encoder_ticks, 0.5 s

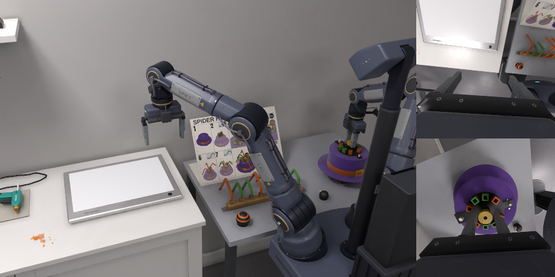R joints 8 14 -3 101 -22 63 102, 420 -336 176, 0 0 -100, -97 24 0, 38. L joints 13 15 -22 47 -11 107 -39, 380 520 403, 0 0 -100, 0 -100 0, 110. Torso joints 464. Base. Camera -728 816 1048, 80 -33 -50, -38 -93 0
2143,2205,2013,3192,1803,2768,3210,38,2201,2221,1796,2581,1920,3268,1606,110,464,0,0,2048

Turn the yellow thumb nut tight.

2245,2205,2133,3190,1773,2780,2466,38,2201,2222,1796,2580,1920,3268,1606,110,464,0,0,2048
